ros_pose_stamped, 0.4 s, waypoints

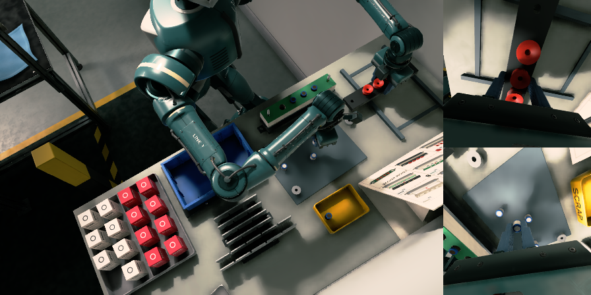R 462 -124 83, 0 0 -100, 64 -77 1, 16. L 582 149 53, 0 0 -100, 82 -57 0, 48. Base. Camera 479 -546 1028, -26 28 -92, 89 43 -13
right_pose: {position: {x: 0.4620, y: -0.1240, z: 0.0831}, orientation: {x: 0.940, y: 0.342, z: 0.001, w: 0.002}}
right_gripper: {position: 0.0164}
left_pose: {position: {x: 0.5824, y: 0.1493, z: 0.0527}, orientation: {x: -0.886, y: -0.464, z: -0.001, w: 0.002}}
left_gripper: {position: 0.0478}
base: {forward: 0.0000, left: 0.0000, turn_left: 0.000}

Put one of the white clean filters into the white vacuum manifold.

right_pose: {position: {x: 0.3716, y: -0.0790, z: 0.1150}, orientation: {x: 0.940, y: 0.342, z: -0.001, w: 0.001}}
right_gripper: {position: 0.0000}
left_pose: {position: {x: 0.5822, y: 0.1495, z: 0.0539}, orientation: {x: -0.886, y: -0.464, z: -0.001, w: 0.002}}
left_gripper: {position: 0.0378}
base: {forward: -0.0002, left: 0.0000, turn_left: 0.000}
